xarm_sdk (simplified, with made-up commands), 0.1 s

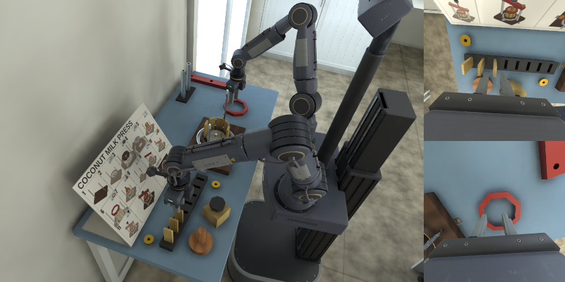R 367 -356 69, 0 0 -100, -39 -92 0, 34. L 458 330 126, 1 0 -100, -17 -99 0, 25. Base. Camera 303 865 1005, 9 -69 -72, -98 -19 7
right.set_servo_cartesian([367.4, -355.6, 69.2, 179.9, 0.0, -22.8])
right.set_gripper_position(262)
left.set_servo_cartesian([457.7, 329.7, 125.7, 179.9, -0.4, -9.5])
left.set_gripper_position(192)
base.move(0.0, 0.0, 0.0)

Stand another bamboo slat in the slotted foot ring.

right.set_servo_cartesian([367.7, -355.6, 69.1, 179.9, 0.0, -22.8])
right.set_gripper_position(266)
left.set_servo_cartesian([459.4, 327.9, 103.9, 180.0, 0.3, -9.5])
base.move(0.0, -0.2, 0.0)
